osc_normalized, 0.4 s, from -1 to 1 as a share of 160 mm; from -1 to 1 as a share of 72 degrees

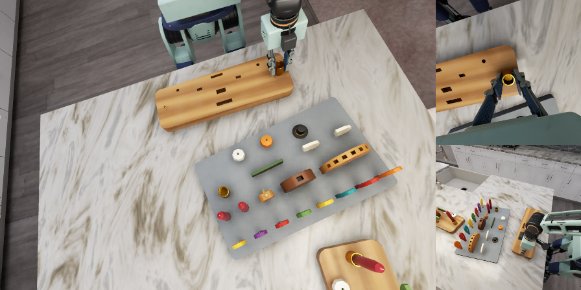R 378 226 67, 0 1 -100, -9 100 1, 29. Camera 811 76 700, -33 -11 -94, 16 97 -17

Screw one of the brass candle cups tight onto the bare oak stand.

[-0.004, -0.003, 0.000, 0.004, 0.004, 0.003, 0.37]
